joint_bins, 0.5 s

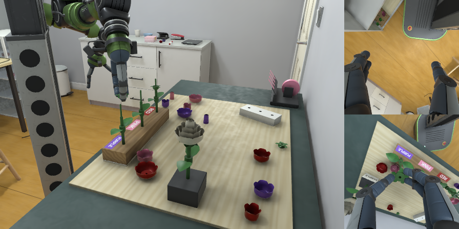R joints 71 -31 134 -15 -67 -156, 136 -465 1053, 0 0 -100, 6 100 0, 18, tips 0 -24 146, 12 12 147, -12 12 148. L joints -1 -39 108 0 -100 1, 140 220 868, 15 0 -99, -99 0 -15, 126, tips 0 75 145, 12 -74 147, -12 -74 147. Torso joints 831. Base. Camera 36 -1165 1308, 30 86 -42, 95 -32 0

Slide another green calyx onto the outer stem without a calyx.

130 126 119 128 139 129 8 128 128 128 128 128 128 128 128 128 128 128 128 128 128 128 255 128 128 128 128 128 128 128 128 128 128 128 128 128
